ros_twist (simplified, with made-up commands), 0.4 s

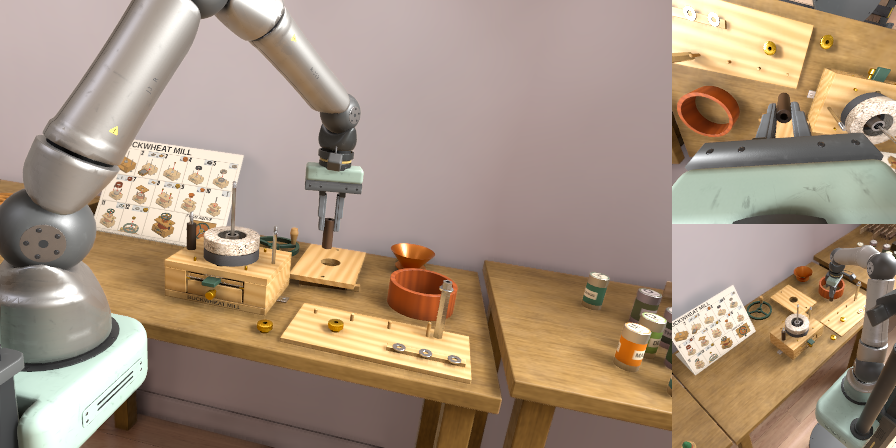R 440 -301 208, 0 0 -100, -26 97 0, 20. Base. Camera -475 -470 499, 94 16 -30, 20 -98 10

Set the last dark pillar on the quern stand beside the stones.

twist: {linear: {x: 0.061, y: 0.199, z: 0.067}, angular: {x: -0.01, y: 0.00, z: -0.02}}
gripper: {position: 0.000}
cmd_vel: {linear: {x: 0.000, y: 0.000}, angular: {z: 0.000}}
